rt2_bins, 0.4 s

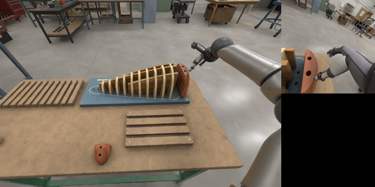R 666 -312 186, 21 33 -92, 81 -59 -2, 75, tips 13 -4 105, 20 83 105, 6 83 105, -8 34 55. Base. Camera 131 -5 535, 69 -2 -72, -3 -100 0

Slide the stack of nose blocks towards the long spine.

0 128 119 127 137 121 185 19 128 128 128 128 128 128 128 128 128 128 128 128 128 128 128
